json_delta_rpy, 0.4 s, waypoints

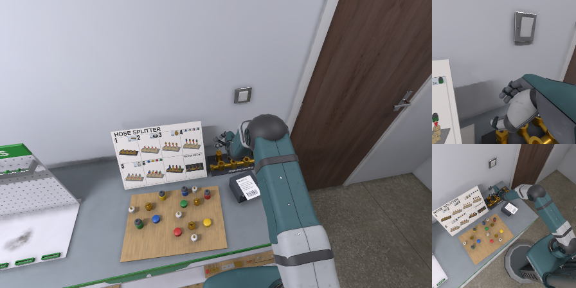R 763 142 163, 41 55 -73, 85 -53 8, 43, tips 15 18 124, 24 76 125, 7 76 125. Base. Camera 21 172 928, 69 -1 -73, -2 -100 0

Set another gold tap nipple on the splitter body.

{"arm": {"position": {"x": -45.3, "y": 53.7, "z": 30.9}, "rotation": {"roll": -7.5, "pitch": 1.8, "yaw": 9.6}, "thumb": {"thumb_x": 0.2, "thumb_y": -0.2, "thumb_z": 0.0}, "index": {"index_x": 0.0, "index_y": 0.1, "index_z": 0.0}, "middle": {"middle_x": 0.0, "middle_y": 0.1, "middle_z": 0.0}}}
